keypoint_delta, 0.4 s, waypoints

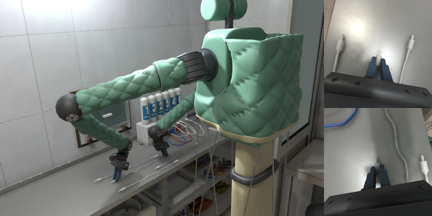R -15 865 1623, 29 91 28, 70 0 -72, 12. L -306 865 1342, -29 91 -28, -69 0 72, 12. Base. Camera 880, -1 31 95, 100 4 0

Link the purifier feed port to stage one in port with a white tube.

R496389511475500506466500535 L526389519496500526467500536 B500500500
